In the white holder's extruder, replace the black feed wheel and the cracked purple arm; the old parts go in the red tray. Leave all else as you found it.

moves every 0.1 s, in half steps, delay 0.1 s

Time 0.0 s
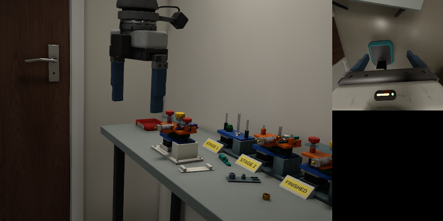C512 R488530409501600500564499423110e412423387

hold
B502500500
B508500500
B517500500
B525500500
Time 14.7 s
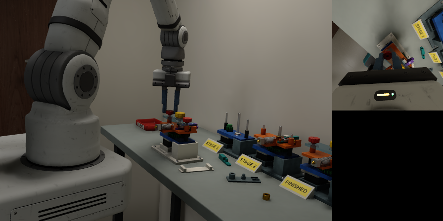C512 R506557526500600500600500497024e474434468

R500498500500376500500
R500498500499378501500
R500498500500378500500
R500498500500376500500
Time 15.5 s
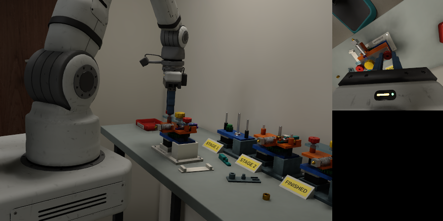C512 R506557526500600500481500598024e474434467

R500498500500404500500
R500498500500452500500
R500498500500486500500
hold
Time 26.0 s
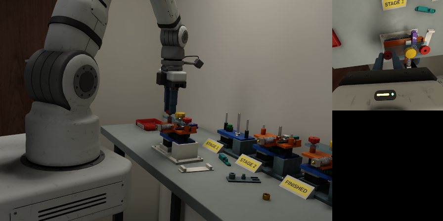C512 R506557526500600500551500414024e474434467

R499500501501376501500
R499500501500378503500
R501500501500378503500
R499500501501376501500
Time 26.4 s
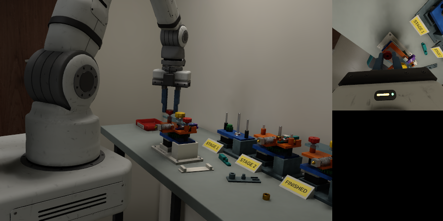C512 R506557526500600500599500486024e474434467

R499500501501376501500
R499500501500376500500
R499500501499376501500
R499500501500376503500
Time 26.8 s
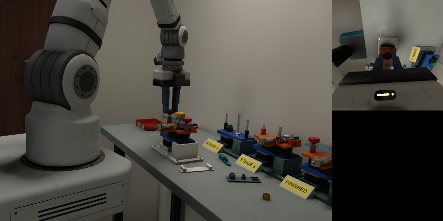C512 R506557526501600500573499569024e474434467

R500500500500376503500
R499500499501378501500
R499500499500378500500
R500500500499376501500
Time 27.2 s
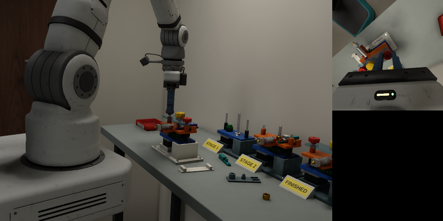C512 R506557526501600501492499600024e474434467

R500498500499376501500
R500498500499404501500
R499500499500450500500
hold
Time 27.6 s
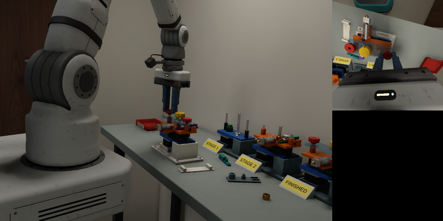C512 R506557526500600500426500567024e474434467

hold
R500500500
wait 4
R500502500499500499510
R500502500499500499508
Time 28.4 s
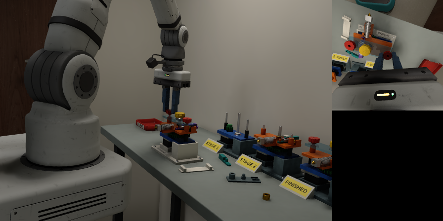C512 R506557526500600500424500565024e474434467

R500500500
hold
R500498500500526500500
R500500500500570500500
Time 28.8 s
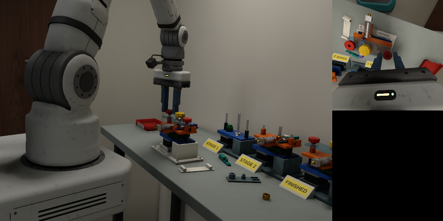C512 R506557526501600500424501565032e474434467

R500500500500602500500
R500500500500614500500
R500500500499616499500
R500500500499614499500
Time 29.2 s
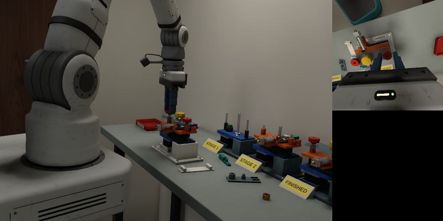C512 R506557526500600500478500598032e474434467

R500500500500614500500
R500500500501616499500
R500500500499616499500
R499498499499616499500
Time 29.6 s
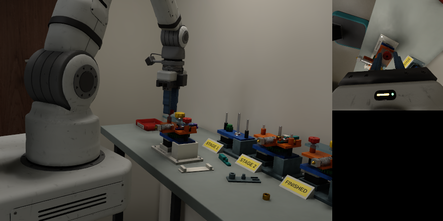C512 R506557526500600500558500582032e474434467

R500500500500616500500
R500500500500614500500
R500500500500614500500
R500500500499616499500
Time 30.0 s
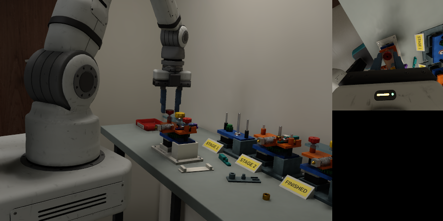C512 R506557526500600500599500512032e474434468

R499498499499616499500
R500500500500616500500
R500500500500616500500
R500500500500614500500
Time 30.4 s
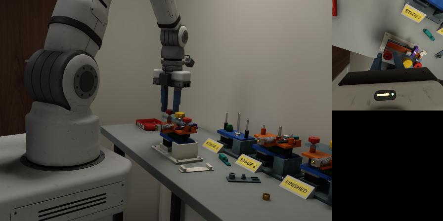C512 R506557526500600500575500434032e474434467

R500498500499614499500
R500500500499616499500
R500500500500616497500
R500500500501616499500
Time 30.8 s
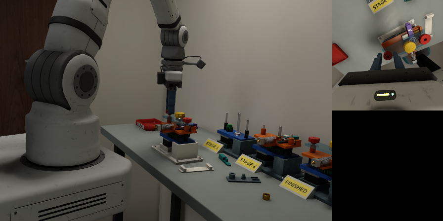C512 R506557526500600500501500400032e474434468

R499498499500614500500
R500500500500614500500
R500500500499616499500
R500500500499616499500
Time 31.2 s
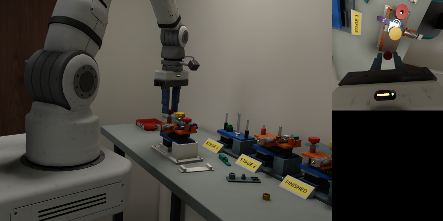C512 R506557526500600500427500432032e474434468

R500498500501616499500
R500500500501616499500
R500500500500590500500
R500500500500546500500
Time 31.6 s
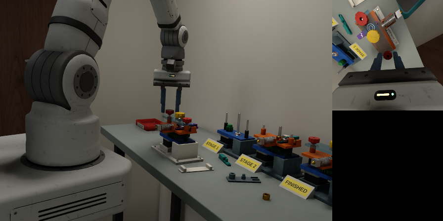C512 R506557526500600500400500509032e474434467

hold
hold
R500500500500498500468
R500500500
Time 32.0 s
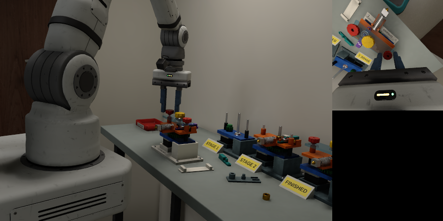C512 R506557526500600500404500529032e474434467

hold
hold
hold
hold
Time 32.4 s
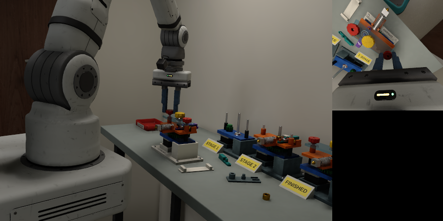C512 R506557526500600500404500529024e474434467

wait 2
R500500500500454500500
R500498500500408500500
R500498500500386500500
R500498500500384500500
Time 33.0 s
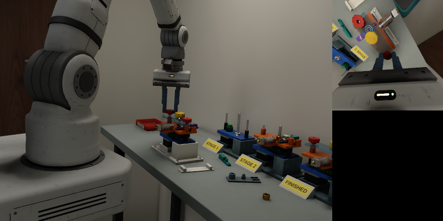C512 R506557526500600500400500497024e474434467

R499498499500384500500
R500498500499386501500
R500498500499386501500
R500500500500384500500
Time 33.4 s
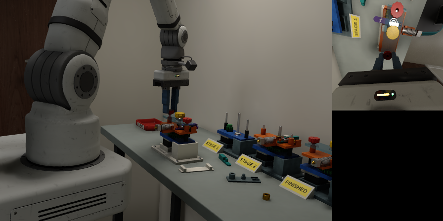C512 R506557526501600500435500424024e474434467

R500498500501384501500
R500498500500384500500
R500500500499384501500
R500498500500384500500
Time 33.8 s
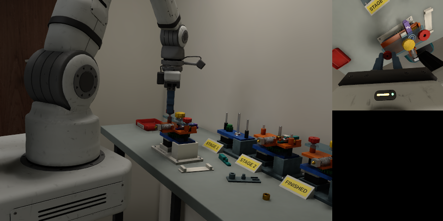C512 R506557526500600500513500401024e474434467

R500498500501386501500
R500498500499386501500
R500498500500384500500
R499498501500384500500
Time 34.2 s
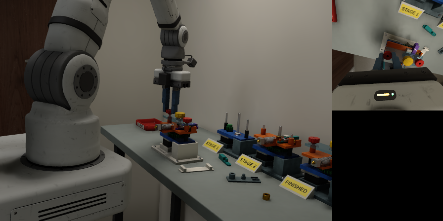C512 R506557526500600500582500443024e474434467

R500498500500384500500
R499498501499384501500
R500498500500384503500
R500498500501384501500
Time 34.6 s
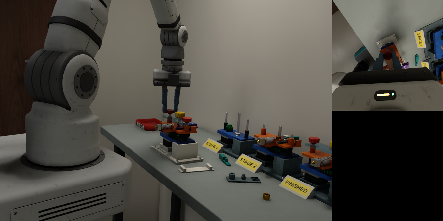C512 R506557526501600500597500523024e474434467

R500498500500384500500
R499498501500384500500
R499498501500386500500
R500498500501386501500
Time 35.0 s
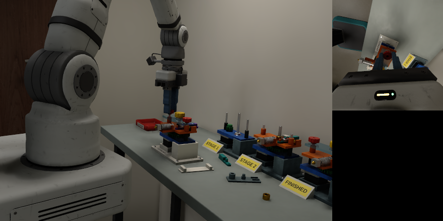C512 R506557526500600500547500588024e474434467

R500498500501384501500
R499500501500384500500
R499500499500384500500
R499500499500392500500
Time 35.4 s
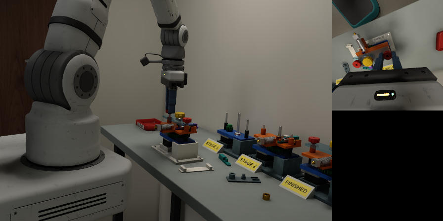C512 R506556526501600500467500594024e474434467

R500498500501432501500
R500496500499474501500
R500496500
R500498500500500500500
